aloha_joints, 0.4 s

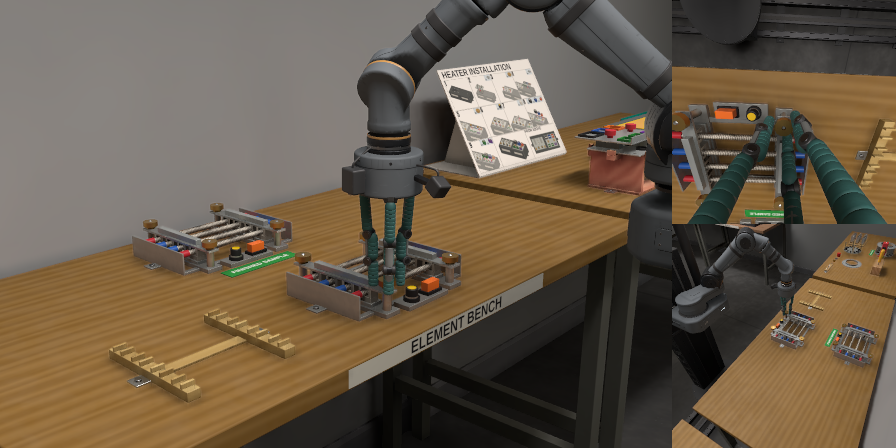R joints -81 51 40 95 -14 52 -27, 433 358 57, 1 0 -100, -70 72 -1, 31. Torso joints 739. Base. Camera -287 1232 487, 66 -70 -29, -73 -68 -1
[-1.416, 0.885, 0.702, 1.656, -0.246, 0.907, -0.476, 0.24, 0.739, 0.000, 0.000, 0.000]

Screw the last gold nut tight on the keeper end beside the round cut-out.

[-1.344, 0.797, 0.684, 1.697, -0.238, 0.883, -1.291, 0.24, 0.740, 0.000, 0.000, 0.000]
